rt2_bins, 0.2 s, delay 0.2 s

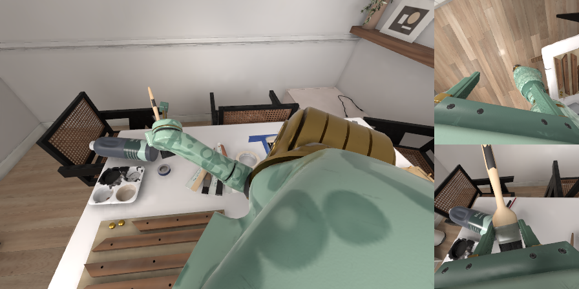R 520 -406 923, 65 -45 -61, -59 -81 -3, 50. L 386 433 1181, 0 0 -100, 0 -100 0, 110. Base. Head -62 45. Camera 110 -71 1363, 33 -62 -71, -88 -47 0

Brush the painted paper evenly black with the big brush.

0 97 105 130 133 132 123 162 128 128 128 128 128 128 0 128 128 128 128 128
